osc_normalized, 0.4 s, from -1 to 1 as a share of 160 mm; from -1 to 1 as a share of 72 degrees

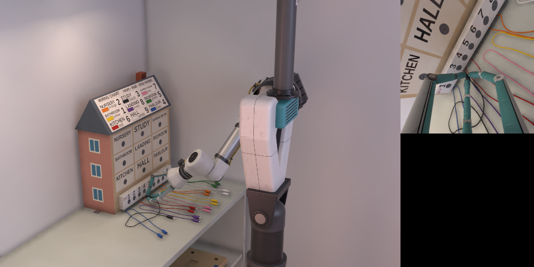R 597 -325 36, 77 -2 -63, -63 2 -77, 7, tips 0 -10 197, 8 5 199, -9 5 199. Base. Camera -472 1439 1011, 41 -85 -33, -90 -43 -1

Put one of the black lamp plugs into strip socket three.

[0.076, -0.003, 0.002, 0.005, 0.004, 0.003, 0.91, 0.000, 0.000, 0.000, 0.000, 0.000, 0.000, 0.000, 0.006, 0.000, 0.000, 0.000, 0.000]
